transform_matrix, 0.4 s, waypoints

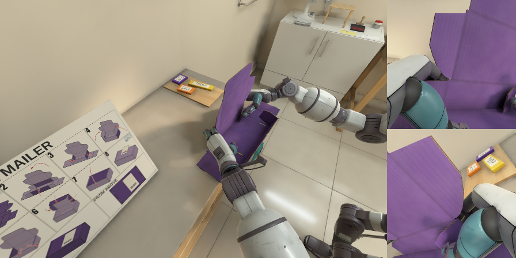R 761 -67 841, 3 95 -32, 100 -5 -5, 21, tips 21 37 154, 30 78 154, 6 78 155. L 747 114 829, 19 -79 -58, -93 4 -35, 69, tips 28 -18 153, 30 -109 154, 6 -107 154. Base. Camera 581 588 1416, 38 -56 -74, -82 -58 2
right matrix: 0.062 0.998 0.031 0.761 0.320 -0.049 0.946 -0.067 0.945 -0.049 -0.322 0.841; gripper: 0.021; thumb: 0.021 0.037 0.154; index: 0.030 0.078 0.154; middle: 0.006 0.078 0.155
left matrix: -0.302 -0.934 0.189 0.747 -0.611 0.038 -0.790 0.114 0.732 -0.354 -0.583 0.829; gripper: 0.069; thumb: 0.028 -0.018 0.153; index: 0.030 -0.109 0.154; middle: 0.006 -0.107 0.154
base: 0.000 0.000 0.000

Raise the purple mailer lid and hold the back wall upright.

right matrix: 0.061 0.998 0.035 0.762 0.309 -0.052 0.950 -0.066 0.949 -0.047 -0.311 0.840; gripper: 0.020; thumb: 0.022 0.038 0.153; middle: 0.006 0.078 0.154
left matrix: -0.309 -0.930 0.199 0.745 -0.619 0.038 -0.785 0.111 0.722 -0.365 -0.587 0.821; gripper: 0.094; thumb: 0.009 0.008 0.150; index: 0.031 -0.108 0.155
